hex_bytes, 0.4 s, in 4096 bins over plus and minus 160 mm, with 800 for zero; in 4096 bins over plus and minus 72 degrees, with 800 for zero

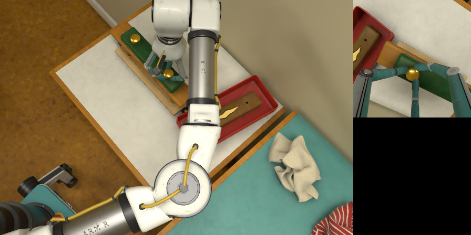R 7 883 436, 0 100 0, -64 0 77, 22, tips 0 -16 198, 17 2 198, -10 15 198. Camera 1018, 3 94 33, 100 -3 0

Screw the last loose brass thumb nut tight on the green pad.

802807803804801A17E618008257F47C08407EE7EA78E7E2
